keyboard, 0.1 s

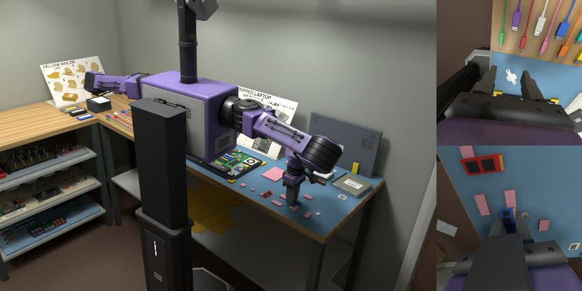R 304 819 1158, 0 100 0, 66 0 76, 29. L -250 758 1642, -1 100 0, 70 1 72, 52. Base. Camera 840, 0 45 89, 100 -1 0

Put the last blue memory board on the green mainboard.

R> a8 r8 w18 x10
